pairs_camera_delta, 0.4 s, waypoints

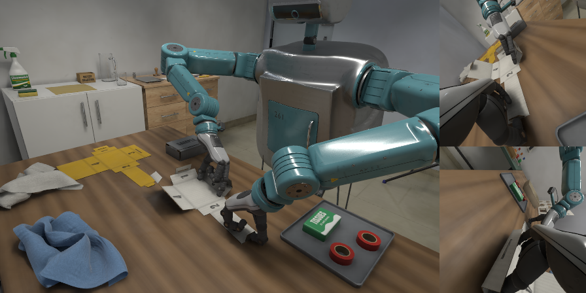R -26 104 734, -27 94 22, 57 34 -75, 56, tips 13 -3 124, 14 94 125, 6 44 73. L 52 196 573, 1 93 37, 78 22 -58, 22, tips 16 -21 107, 17 -72 107, 6 -44 74. Base. Camera 408, 3 -91 -40

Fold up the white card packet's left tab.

R: position x=-1 y=+5 z=+3 rotation rx=+0.2 ry=+0.5 rz=-0.2 grip=-2 thumb thumb_x=+2 thumb_y=+1 thumb_z=+0 index index_x=+0 index_y=+1 index_z=+0 middle middle_x=+0 middle_y=+0 middle_z=+0 | L: position x=-7 y=-4 z=+8 rotation rx=-0.3 ry=+0.2 rz=-0.4 grip=-1 thumb thumb_x=+0 thumb_y=-1 thumb_z=+0 index index_x=-1 index_y=-1 index_z=+1 middle middle_x=+0 middle_y=+1 middle_z=+0 | base forward=+0 left=-1 turn_left=+0.0
